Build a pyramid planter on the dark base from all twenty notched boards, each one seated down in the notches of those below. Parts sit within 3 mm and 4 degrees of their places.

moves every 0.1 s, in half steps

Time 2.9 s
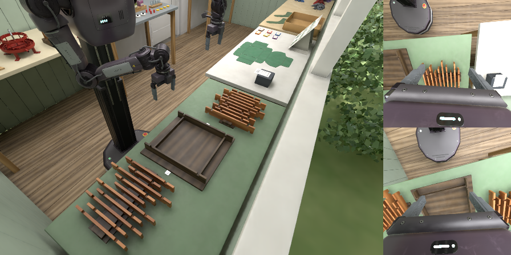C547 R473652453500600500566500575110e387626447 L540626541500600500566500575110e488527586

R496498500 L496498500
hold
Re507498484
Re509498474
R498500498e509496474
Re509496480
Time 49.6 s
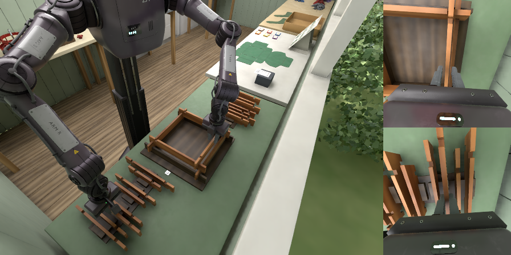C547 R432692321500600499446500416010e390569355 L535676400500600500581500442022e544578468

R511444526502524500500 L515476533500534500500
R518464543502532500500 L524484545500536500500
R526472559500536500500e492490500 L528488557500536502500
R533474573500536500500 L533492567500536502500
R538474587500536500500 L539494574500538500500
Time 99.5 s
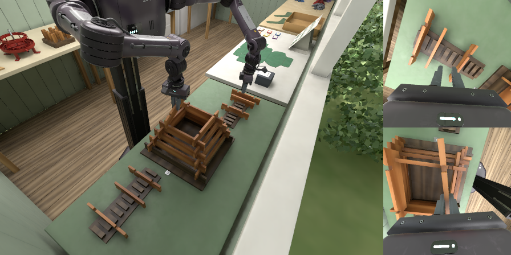C547 R491648422500600500407500537009e448551368 L591676501500600500486500401022e549557541

R513516531502532498500 L549540580500528500500
R507516520502526498500 L549540576500532498500
R500514508500518500500 L545542574502534498500
R498508502 L538540560500536498500
R498502500500502500500 L528536547500534498500e507538472
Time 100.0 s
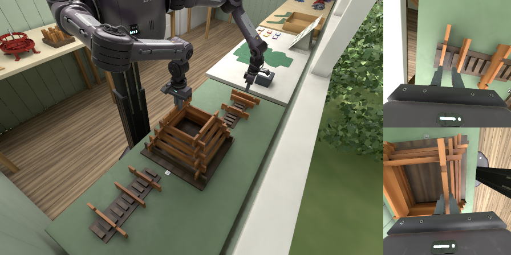C547 R493652426500600500415500553009e452556371 L604688520500600500456500410022e551563535

L515530529500526498500e503538478
L505524516500516500500e501530478
L500512504500508500500
hold
hold
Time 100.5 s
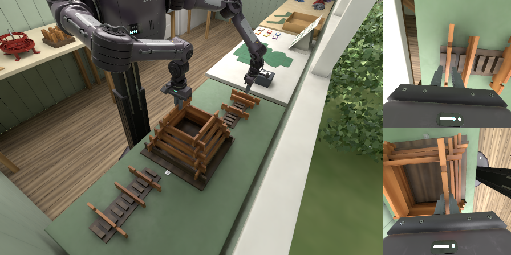C547 R493652426500600500415500553009e452556371 L606692523499600500447499415022e552569532

hold
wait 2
R496500500 L496496498
R494500498 L494496496
hold
hold
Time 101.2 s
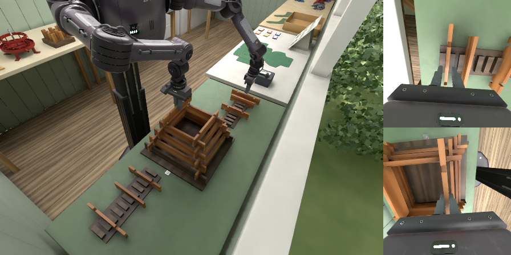C547 R492652426500600500415500553009e452556371 L606692523500600500447500415022e552568532

hold
R496504500 L496512500
R496510498498500498500 L496528500
R498514498 L496536500
R498516500 L496536500
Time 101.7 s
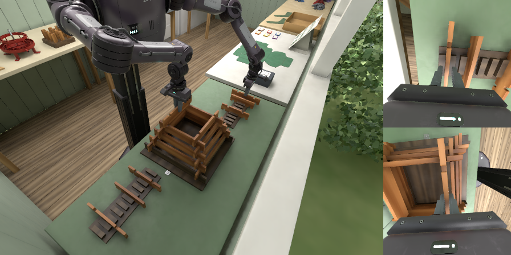C547 R493655426501600499415501553009e452557371 L605699522499600500447500415022e552573529

R496518500 L496528500500500498500
R496516500 L496518500500500498478
R496512500
R496512500 L496500500
R496512500
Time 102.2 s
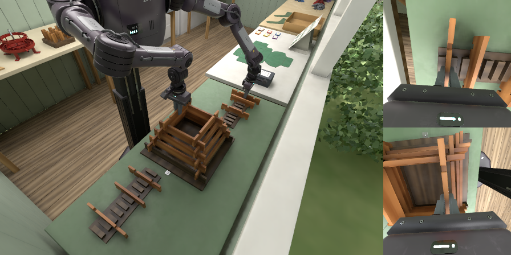C547 R492659426501600499415501553009e452560372 L605703523500600500447500415009e551577526

R496510500
hold
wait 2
R498502500500500500513
hold
hold
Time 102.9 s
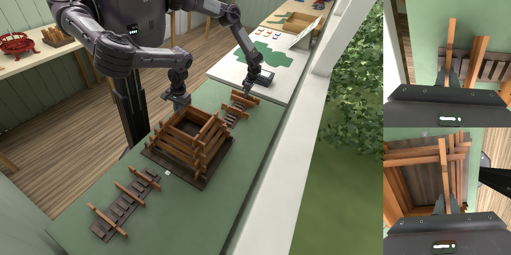C547 R492660426500600499415501553020e452560372 L605703523500600500447500415009e551577526

hold
hold
hold
R496484500 L498486500
R496462500 L498464500
R494448494500494500500e496462492 L494438498
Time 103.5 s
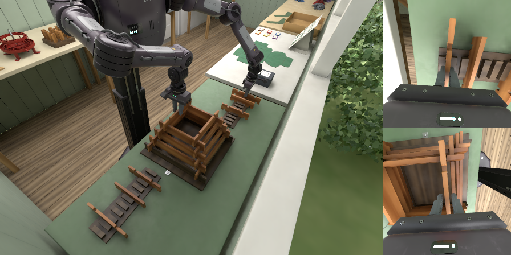C547 R493657425501600499415501553022e452559371 L606700522500600500447500415009e552574528

R488444488500484500500 L490414496
R479454473500474500500 L475410481
R470470455500466500500 L452424456
R461488436500462500500 L437440436
R453500420500464500500 L433446429
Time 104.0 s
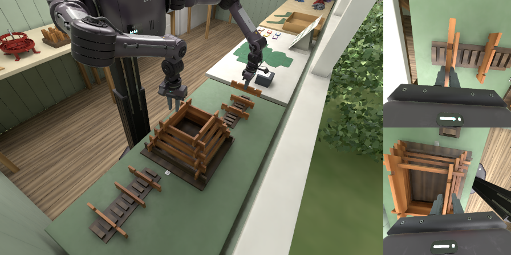C547 R487647416501600499404501529022e442549364 L597679514501600500447500415009e548560543

R448510410500466500500 L431450429
R446516410500466500500e421486465 L431454429
R444520410500468500500 L431456429
R446522410500470500500 L431458431
R444526410500472500500 L431460431
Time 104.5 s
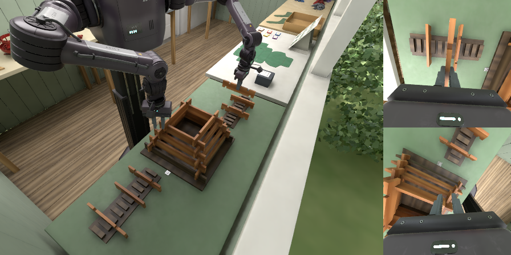C547 R472651391500600500400500499022e418547354 L578667494500600500447500415009e545557547

R446528410498474500500 L429460427
R448532410498474500500e422518491 L429462427
R446534410500474500500e424524497 L429462427e524494461
R446534410500474500500 L429462427
R446534410500474500500e438524503 L429462427
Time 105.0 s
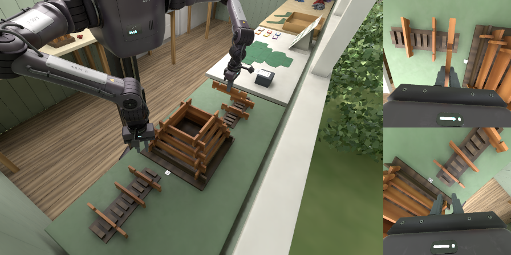C547 R458660366500600500403500474022e397551353 L559656474501600500447500415009e550556540

R446536414498474500500 L429466429
R446538414498474500500e460526508 L429468427
R450538414500474500500 L429468427
R450542414500474500500e482522505 L429470427
R451542416498472498500e492522502 L427472425e520486401
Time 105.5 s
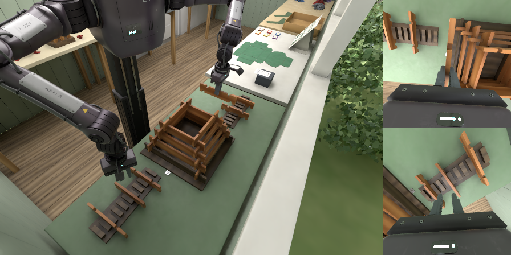C547 R444672341500600500413500451022e386557354 L540648453500600500447500415009e557555520

R451544418498470498500e502518502 L427474425e509462388
R451546420500466500500 L429478427e503460388
R455548424500464500500e524528497 L429486429e495476388
R461546434498464500500e526536499 L440498440e488482402
R468542449498464500500 L460512460e485490429
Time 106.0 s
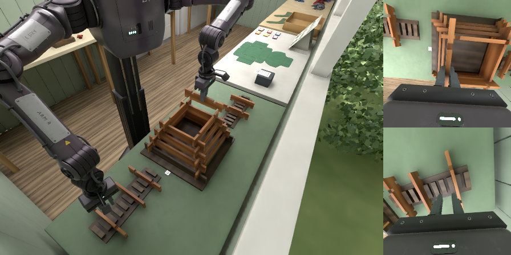C547 R431685319500600501432500426022e389564354 L521643433501600500447501415009e557547491

R479534467498468500500 L477516481e492502462
R491526484498478500500 L492508496e495506482
R498516498498488500500
R498506502
hold
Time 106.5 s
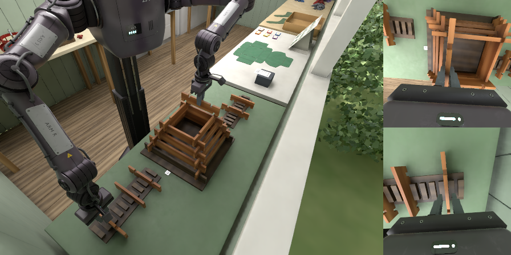C547 R428692314500600500447500415022e393568354 L518646430500600500447500415009e556547486

hold
hold
hold
L502500504
R502496506 L504502508
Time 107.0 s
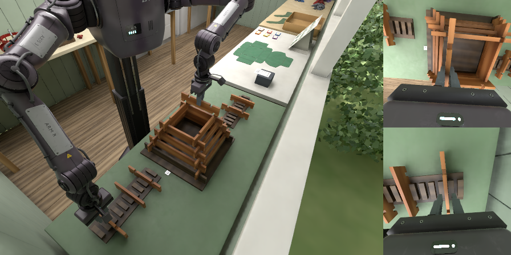C547 R428692314500600500447500415022e393568354 L518646430500600500447500415009e556547486

R502496506
hold
hold
hold
R500512504 L502504504
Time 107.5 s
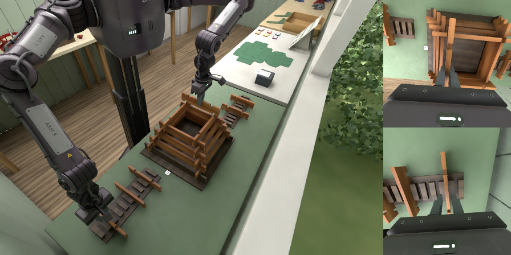C547 R428692314500600500446500416022e393568354 L518646430500600500447500415009e556547486

R500528506 L502510504
R500536504 L502516502
R500536502 L500518502
R500530504 L500516504
R500518504500500500478 L498514504
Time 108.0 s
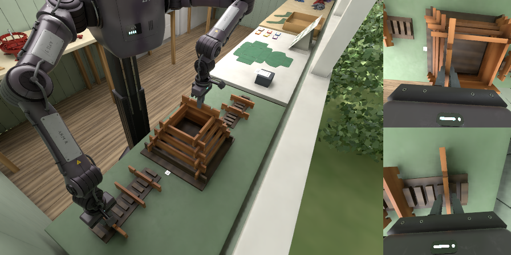C547 R428702314500600500447500415022e398575356 L519651430500600500447500415009e556550486

R498506502 L498514504
L500512504
L500512502
L500510502
hold
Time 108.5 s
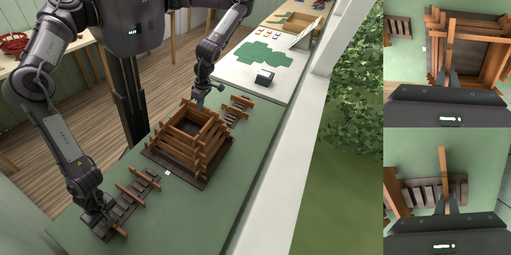C547 R428703314500600500447500416009e399576356 L519654430500600500447500415009e556552485

L500502504
hold
hold
hold
hold
L500502504500500500513
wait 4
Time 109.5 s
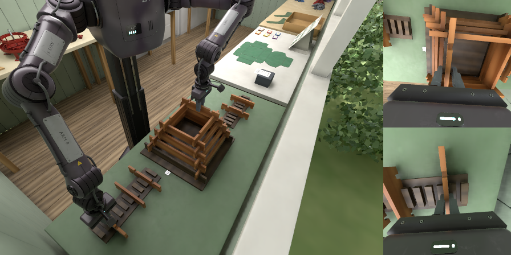C547 R428703314500600500447500415009e399576356 L519654430500600500447500415022e556552485

hold
R500486504 L498486504
R500466504 L500462502
R500440506 L513450514
R502414506 L533452533
